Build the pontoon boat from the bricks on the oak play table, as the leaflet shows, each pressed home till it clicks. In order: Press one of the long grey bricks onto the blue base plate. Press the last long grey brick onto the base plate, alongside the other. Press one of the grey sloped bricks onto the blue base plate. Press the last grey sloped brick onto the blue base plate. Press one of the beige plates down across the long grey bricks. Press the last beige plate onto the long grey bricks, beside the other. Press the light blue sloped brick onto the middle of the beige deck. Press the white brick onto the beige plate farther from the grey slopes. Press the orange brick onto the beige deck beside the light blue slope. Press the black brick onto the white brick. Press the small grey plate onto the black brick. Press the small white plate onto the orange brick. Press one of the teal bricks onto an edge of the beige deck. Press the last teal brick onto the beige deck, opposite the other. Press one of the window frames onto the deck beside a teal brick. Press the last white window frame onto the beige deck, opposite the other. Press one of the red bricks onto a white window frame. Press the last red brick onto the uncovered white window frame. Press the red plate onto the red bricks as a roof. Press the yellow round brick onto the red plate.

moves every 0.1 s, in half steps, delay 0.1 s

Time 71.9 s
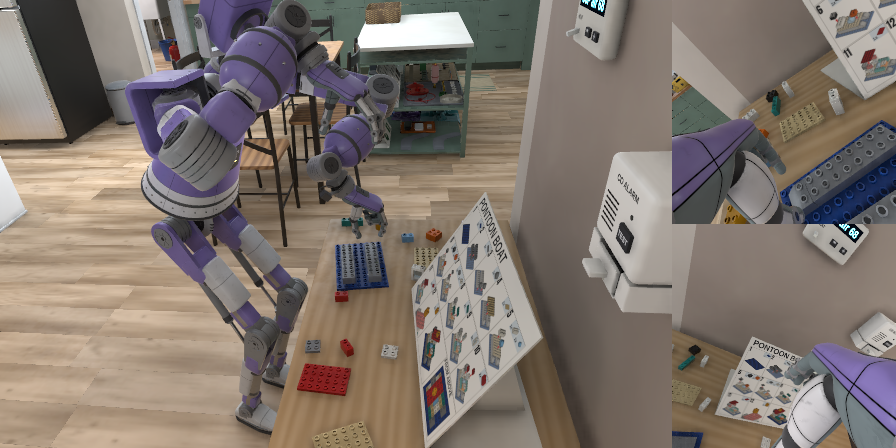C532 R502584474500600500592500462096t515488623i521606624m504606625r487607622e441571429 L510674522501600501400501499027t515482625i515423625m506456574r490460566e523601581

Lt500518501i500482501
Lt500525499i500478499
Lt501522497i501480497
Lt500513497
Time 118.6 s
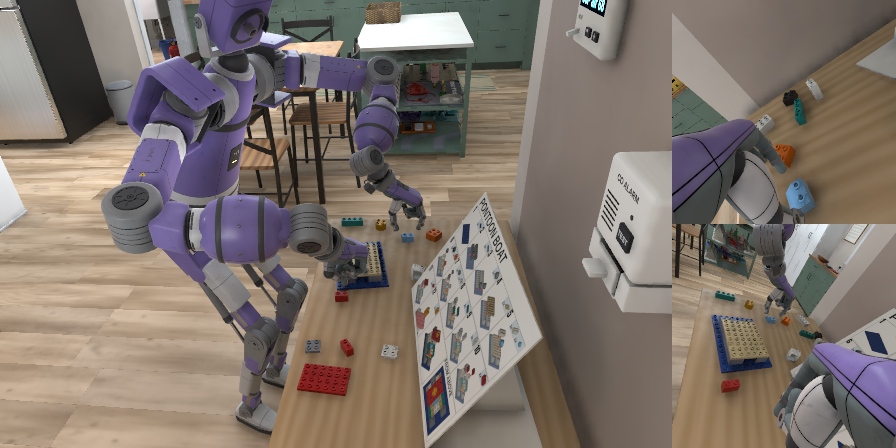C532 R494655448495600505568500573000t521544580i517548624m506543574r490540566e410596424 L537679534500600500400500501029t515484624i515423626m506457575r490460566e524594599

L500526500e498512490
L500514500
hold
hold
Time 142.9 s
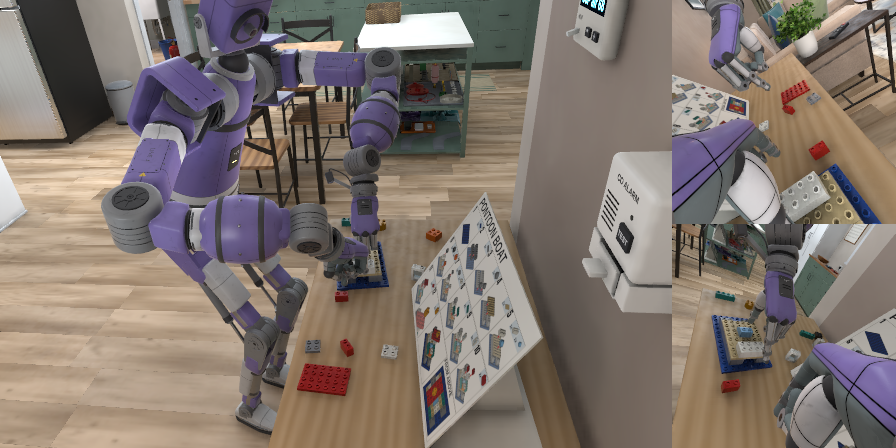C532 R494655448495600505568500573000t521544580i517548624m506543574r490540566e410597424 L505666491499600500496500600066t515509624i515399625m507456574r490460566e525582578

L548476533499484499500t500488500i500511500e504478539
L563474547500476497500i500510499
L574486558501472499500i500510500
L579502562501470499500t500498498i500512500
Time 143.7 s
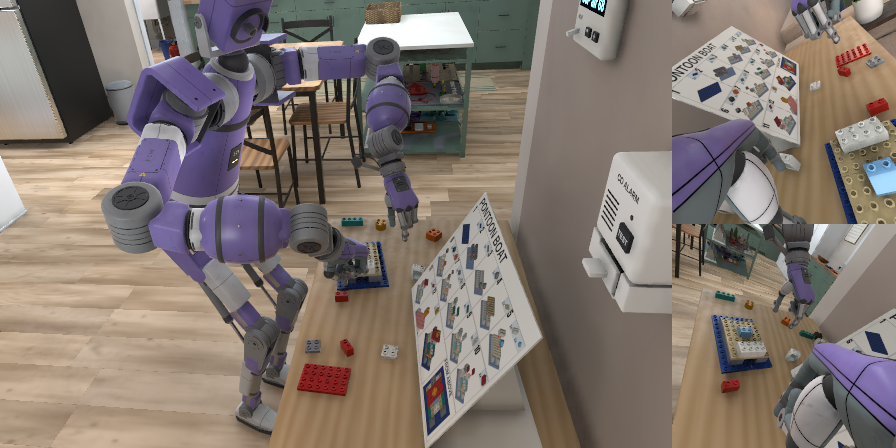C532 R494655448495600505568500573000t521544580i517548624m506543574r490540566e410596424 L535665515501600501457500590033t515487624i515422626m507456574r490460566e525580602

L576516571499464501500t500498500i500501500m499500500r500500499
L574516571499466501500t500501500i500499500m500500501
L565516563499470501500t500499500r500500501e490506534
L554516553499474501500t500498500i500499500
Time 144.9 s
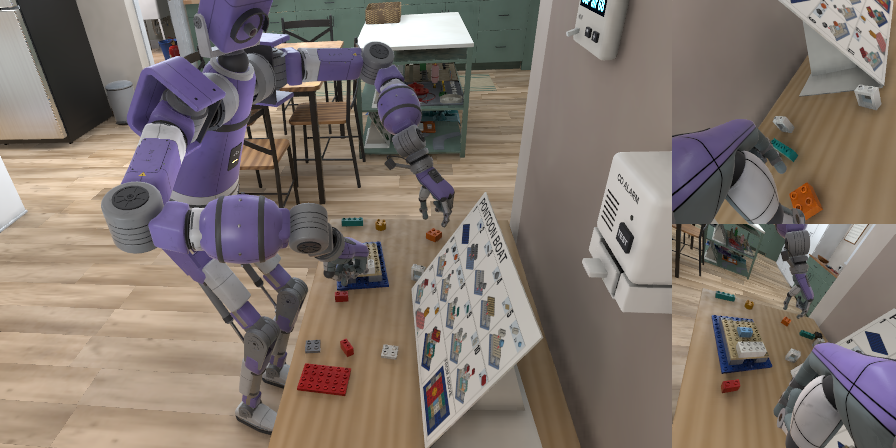C532 R494655448495600505568500573000t521544580i517548624m506543574r490540566e410596424 L555673534499600500430500571029t515484624i515423625m507456574r490460566e522586614

L499524499
L499536499500502497500
L500540500
L499536501500500500500
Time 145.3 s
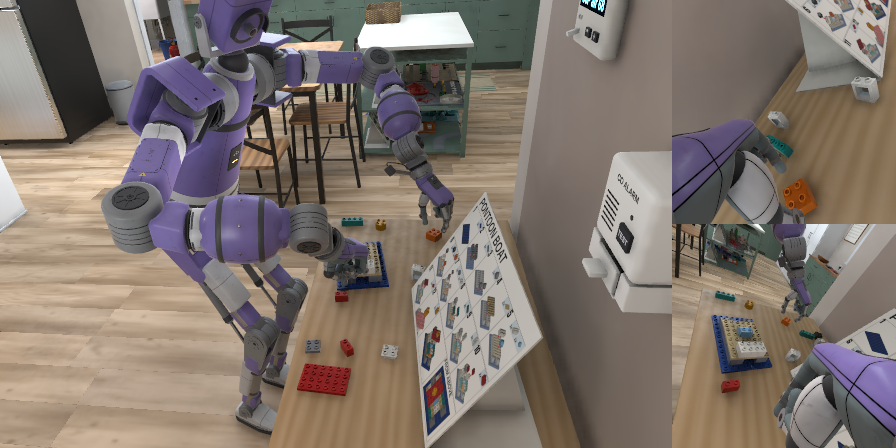C532 R494655448495600505568500573000t521544580i517548624m506543574r490540566e410596424 L555680534500600500430500572029t515484624i515423625m507456574r490460566e522591613

L500526500
L499514499
hold
hold
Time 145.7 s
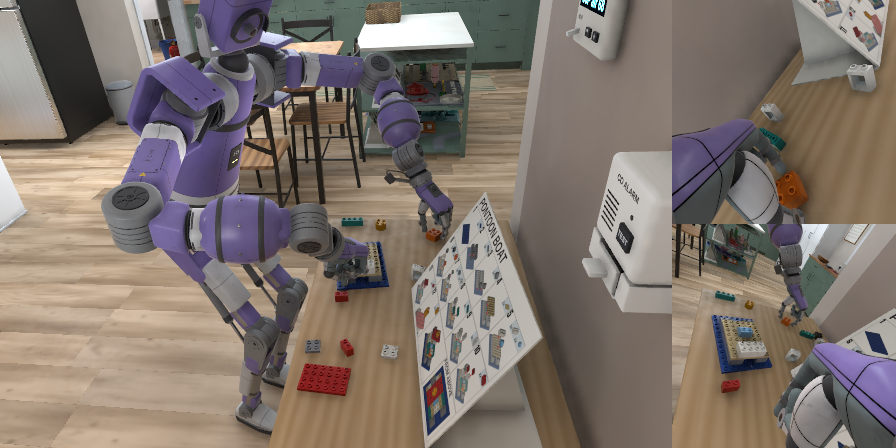C532 R494655448495600505568500573000t521544580i517548624m506543574r490540566e410596424 L555683533500600500430500571029t515484624i515423625m507456574r490460566e522593612

Lt500497500i500502500
Lt500495500i500505500
Lt500495500
Lt500496500i500505500
Lt500496500i500504500
Lt500496500i500504500
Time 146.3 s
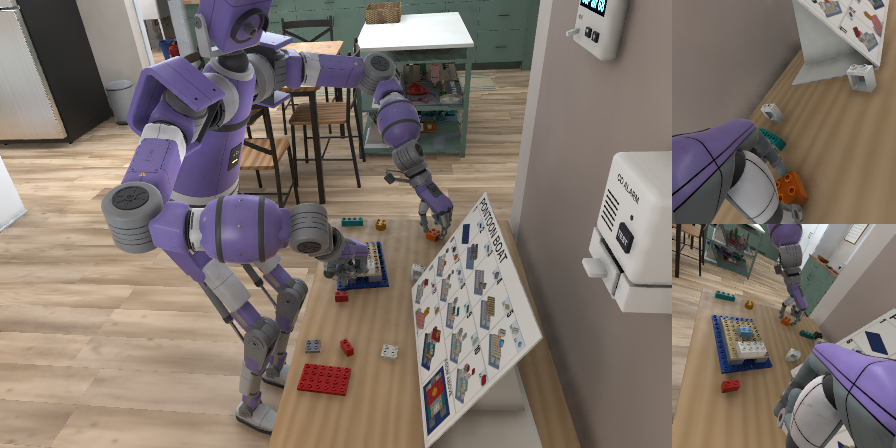C532 R494655448495600505568500573000t521544580i517548624m506543574r490540566e410596424 L555683533500600500430500571019t515478624i515430625m507456574r490460566e522593612

Lt500496500i500505500
Lt500496500
Lt500497499i500503499
Lt500490498i501509498m500500498r500499498
Lt501484496i502515496m500500497r500500497
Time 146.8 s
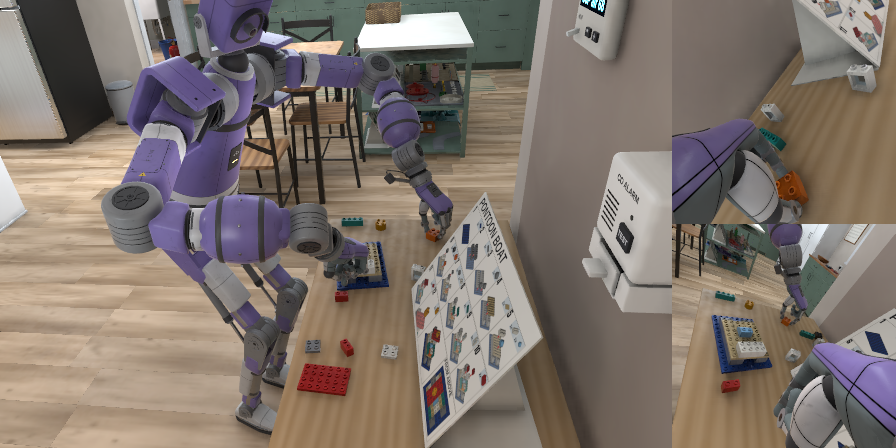C532 R494655448495600505568500573000t521544580i517548624m506543574r490540566e410596424 L555683534500600500430500571015t515475624i515433625m507456573r490459565e522593612

Lt501483495i502516495m500500497r500500497
Lt501482495i502517495m500500497r500500497
Lm500500497r500500497
Lm500500497r500500497
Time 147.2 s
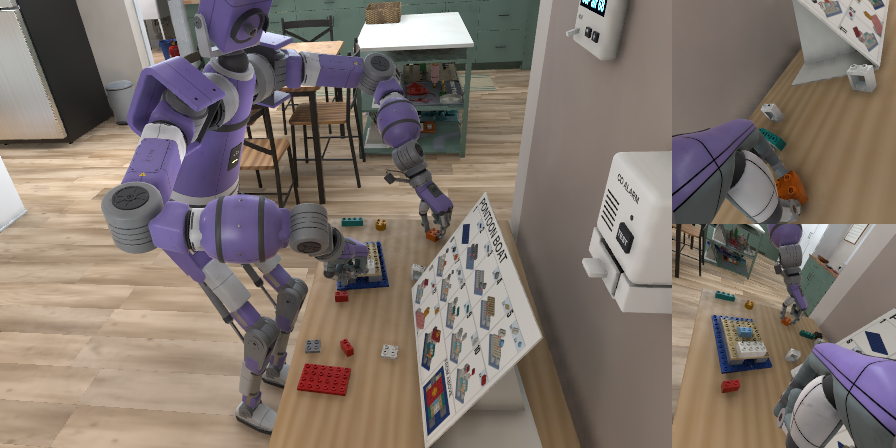C532 R494655448495600505568500573000t521544580i517548624m506543574r490540566e410596424 L555683534500600500430500571014t515474624i515433625m507456569r490460561e522593612

Lm500500497r500500497
hold
L500498500t502483495m500500497r500499497
L500482500e503482503
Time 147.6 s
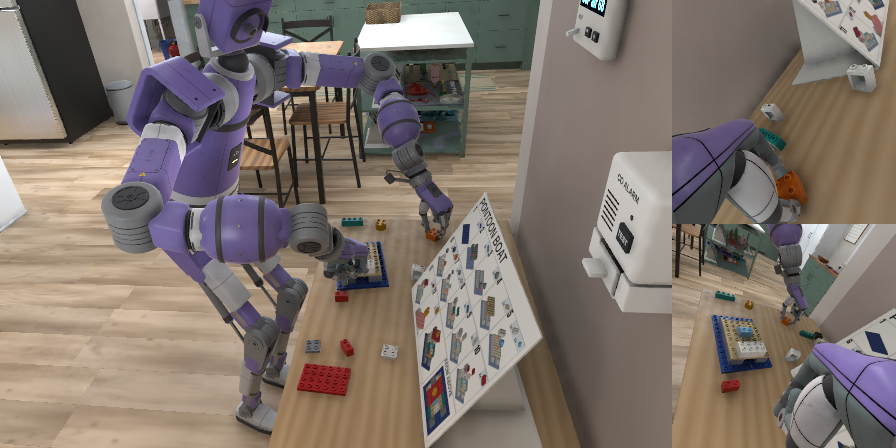C532 R494655448495600505568500573000t521544580i517548624m506543574r490540566e410596424 L555682534500600500430500571014t515474624i515433625m507456566r490459557e522593612

L500460500m500500497e503466508
L501432490499494501500m500499498r500499499e503458508
L501412482496486504500e503452506
L498398473495480506500e503450503
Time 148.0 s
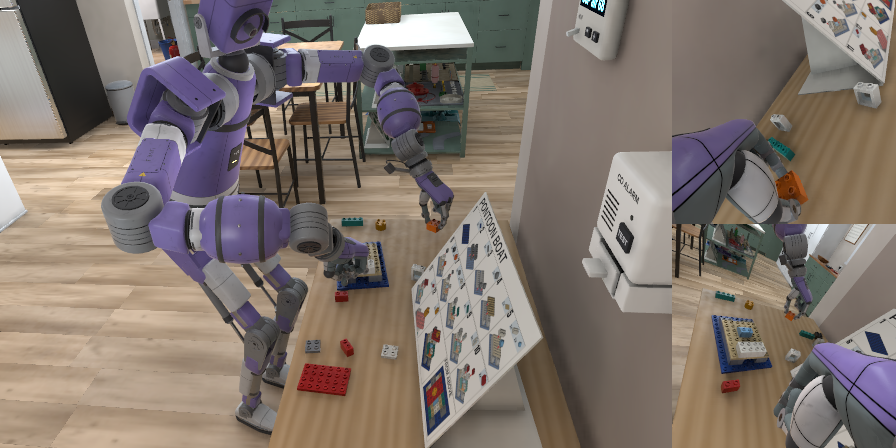C532 R494655448495600505568500573000t521544580i517548624m506543574r490540566e410596424 L555669531499600498427501568015t515474624i515433625m507455563r490458556e522585613

L496398469495478506500e503452497
L490398461493476505500e504456490
L483402454494474503500e506458479
L467418445499472501500e511464456
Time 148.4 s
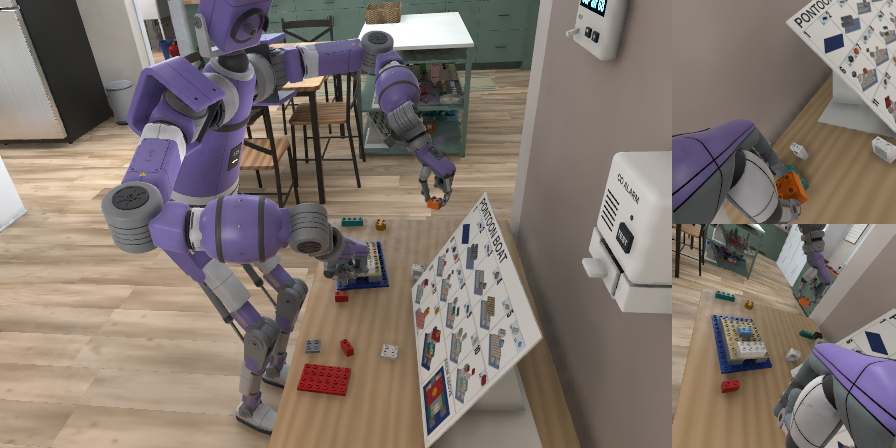C532 R494655448495600505568500573000t521544580i517548624m506543574r490540566e410597424 L553648524496600493416501554015t515474624i515433625m507455563r490458556e523576612

L452432434503472500500e514466429
L439456427507472498500e515474407
L431476425508474497500e510478389
L421498435510474495500
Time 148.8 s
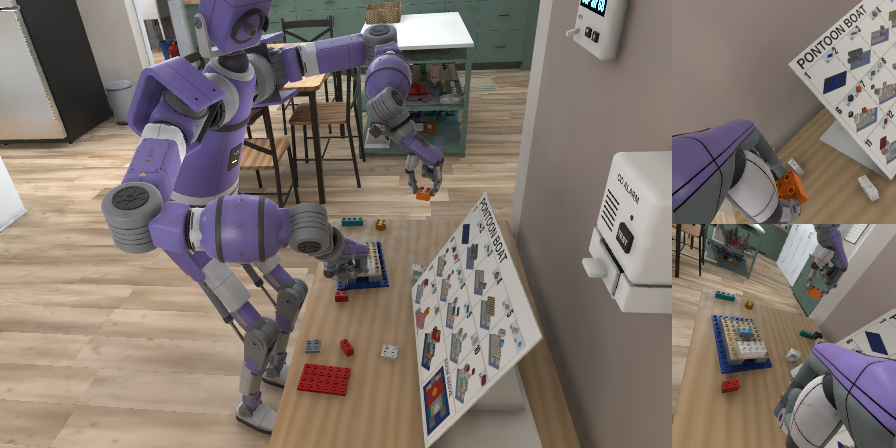C532 R494655448495600505568500573000t521544580i517548624m506543574r490540566e410596424 L541638510499600496407500536015t515474624i515433625m507455563r490458556e526570594

L414514448510474495500
L415536474507474498500
L418548495504474498500e493528431
L424562517503476500500e494536451
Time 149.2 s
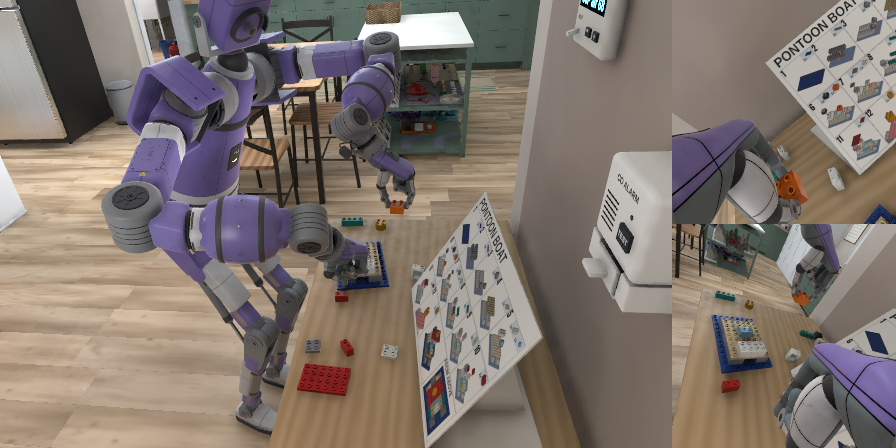C532 R494655448495600505568500573000t521544580i517548624m506543574r490540566e410596425 L523644503501600501401501517015t515474624i515433625m507455563r490458556e524573574

L428570531501478501500e494548465
L434574539499480501500e495558479
L434576542497480500500e492566482
L443572538500484500500e489562482
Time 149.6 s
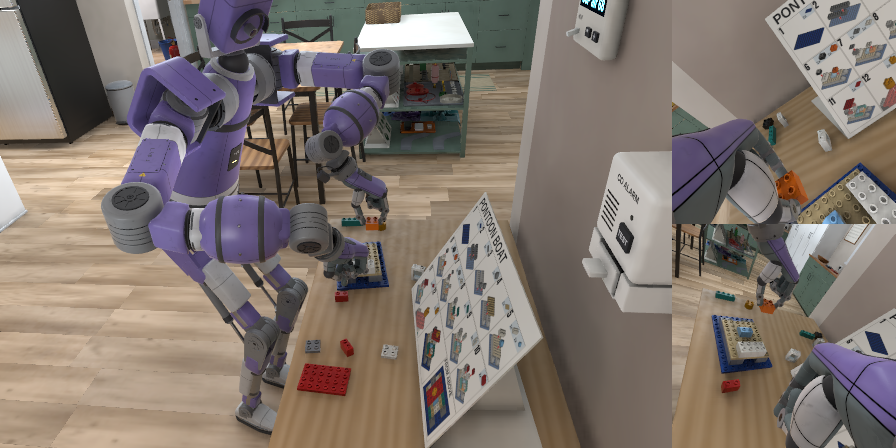C532 R494655448495600505568500573000t521544580i517548624m506543574r490540566e410596424 L506661512501600500400501500015t515474624i515433625m507455563r490458556e523585569

L459564527500488500500e489552485
L478552515e491538489
L492538506500496500500
L500520500
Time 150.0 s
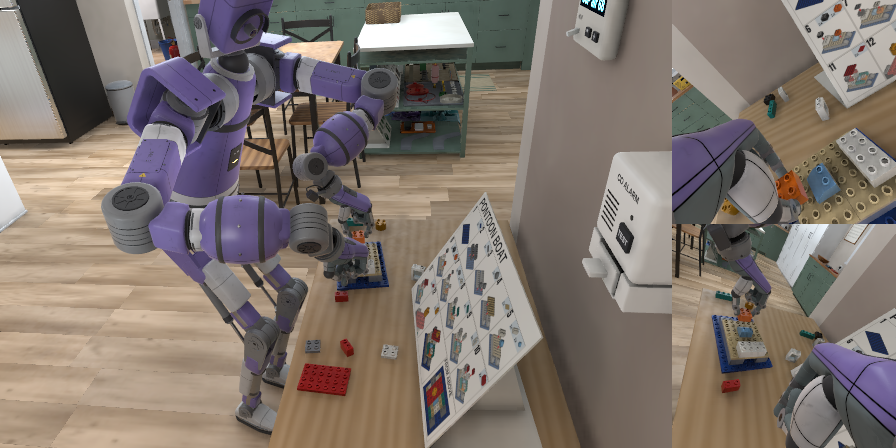C532 R494655448495600505568500573000t521544580i517548624m506543574r490540566e410597424 L502671515501600500400501495015t515474624i515433625m507455563r490458556e521594566

hold
hold
hold
L500504497500502500500
L501508493500504500500
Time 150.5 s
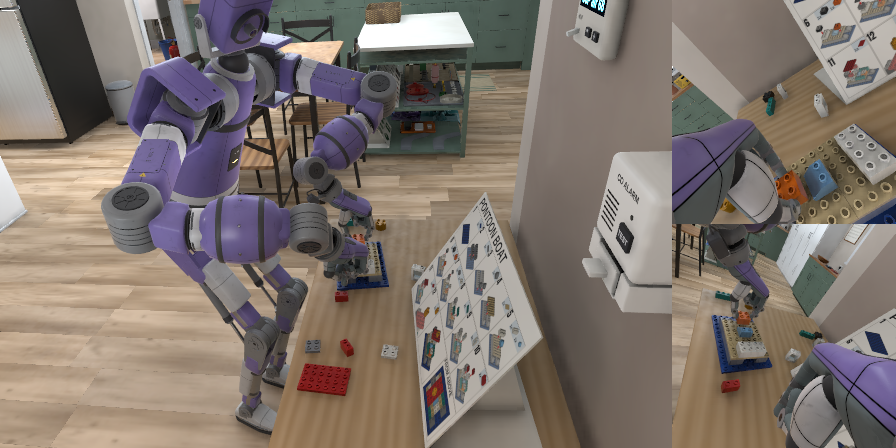C532 R494655448495600505568500573000t521544580i517548624m506543574r490540566e410597424 L502672515501600500400501496015t515474624i515433625m507455563r490458556e521595566

L500508494
L500506497
L500506500
L501508501
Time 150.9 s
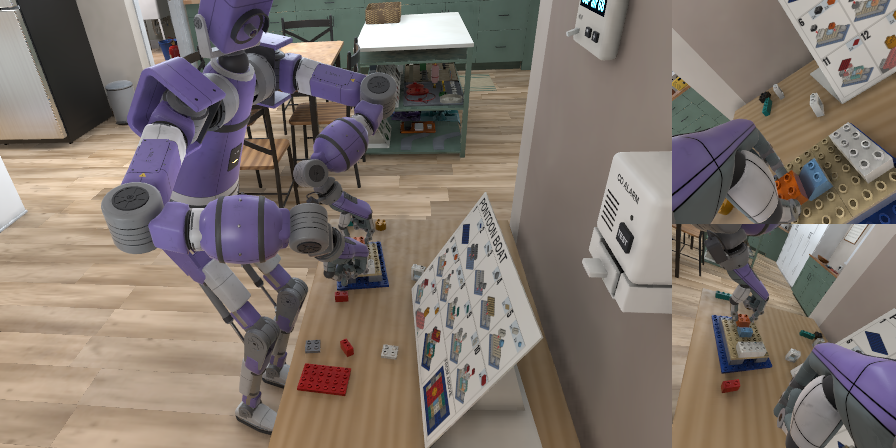C532 R494655448495600505568500573000t521544580i517548624m506543574r490540566e410597424 L502673514501600500400501497015t515474624i515433625m507455563r490458556e521596565

L500512500
L500516500t501483496i503517495m500500499r500499500
L500520500
L500524500e498522509
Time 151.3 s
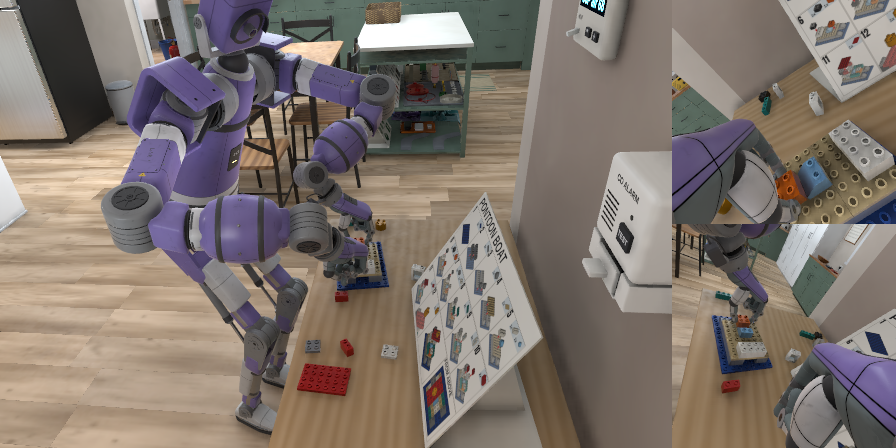C532 R494655449495600505568500573000t521544580i517548624m506543574r490540566e410597424 L502675514501600500400501497015t515474624i515433625m507455563r490457556e520597565

hold
hold
hold
L499502501
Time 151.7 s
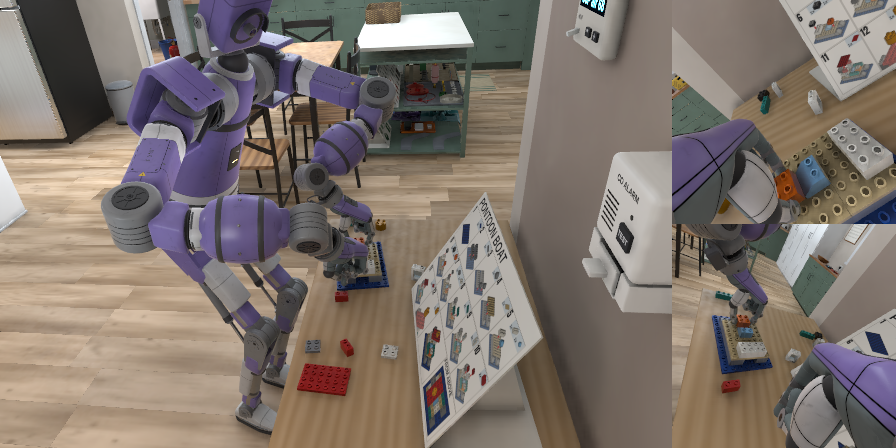C532 R494655448495600505568500573000t521544580i517548624m506543574r490540566e410597424 L503675514501600500400501497015t514474624i515433625m507455562r490457556e520598566

L499492501
L500488500
L500484500
L500490500
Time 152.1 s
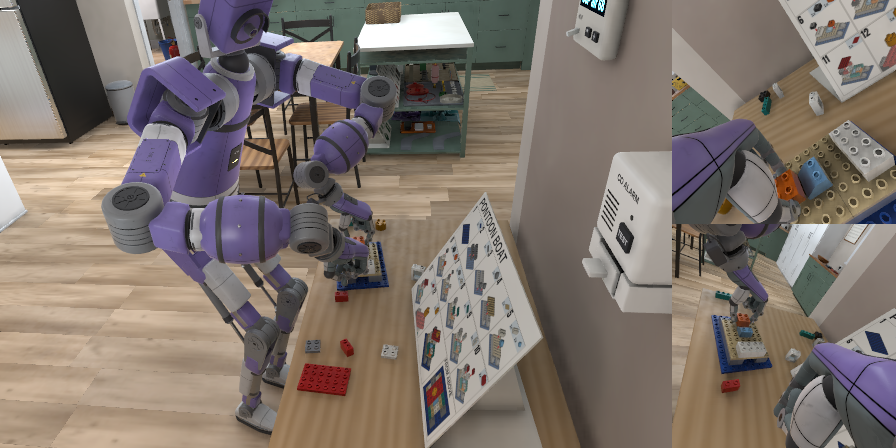C532 R494655448495600505568500573000t521544580i517548624m506543574r490540566e410597424 L502673514501600500400501497015t514474624i516433625m507455562r490457556e520597567

hold
hold
L500482500
L507466501
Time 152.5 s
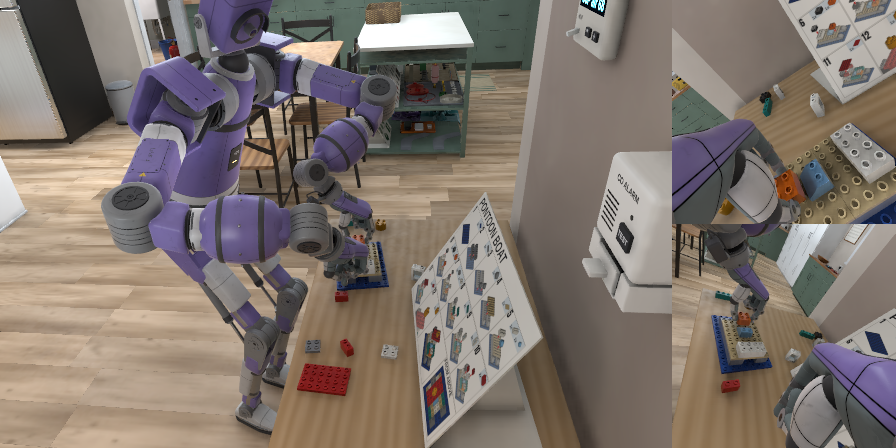C532 R494655448495600505568500573000t521544580i517548624m506543574r490540566e410597424 L502672514501600500400501497015t514474624i516433625m507455562r490457556e521597567

L535460503501498501500e512462519
L567464502501494501500e515456531
L588480497e514466535
L597502492e510482531
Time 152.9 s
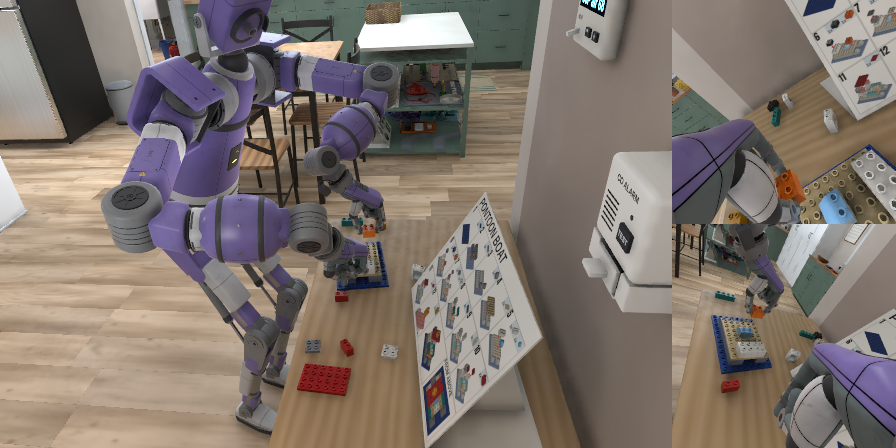C532 R494655448495600505568500573000t521544580i517548624m506543574r490540566e410596424 L514665514500600501400500494015t514474624i516433625m507455562r490457556e524589572

L597522489500502500500e507496525
L590538491499504499500e502510518
L571548494499504499500e499520510
L548548498e496524502
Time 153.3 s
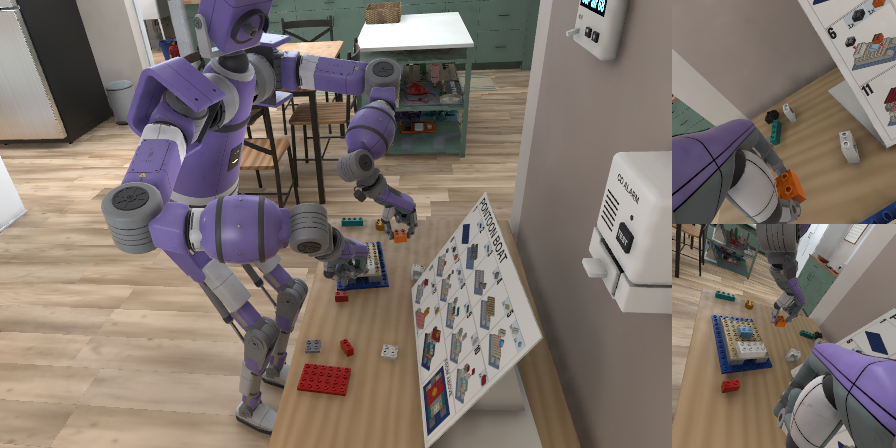C532 R494655448495600505568500573000t521544580i517548624m506543574r490540566e410596424 L533672512500600501400500496015t514474624i516433625m507455562r490457556e524590576

L523544499500502500500e496524499
L506534500e496520496
L500518500
hold
